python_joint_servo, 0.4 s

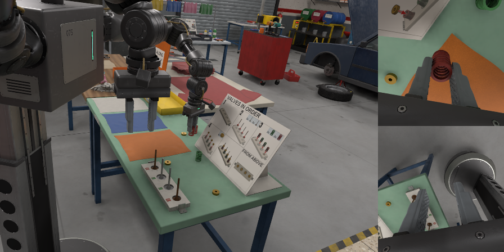R joints 140 41 -126 128 -68 28 -129, 420 -291 411, 0 0 -100, -87 -50 0, 36. L joints 89 52 -119 102 -61 -7 110, 466 399 110, 0 0 -100, -48 -88 0, 25. Torso joints 845. Base. Camera 593 -883 697, -10 91 -41, 98 16 11
right.servo_j([2.437, 0.707, -2.191, 2.228, -1.181, 0.493, -2.251])
right.gripper.move(0.036)
left.servo_j([1.554, 0.914, -2.078, 1.781, -1.061, -0.116, 1.914])
left.gripper.move(0.025)
torso.move(0.845)
base.move(0.000, 0.000, 0.000)

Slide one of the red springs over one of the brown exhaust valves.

right.servo_j([2.436, 0.708, -2.192, 2.227, -1.181, 0.492, -2.252])
left.servo_j([1.589, 0.756, -2.053, 1.883, -1.118, -0.131, 1.945])
left.gripper.move(0.000)
base.move(0.000, 0.000, 0.001)
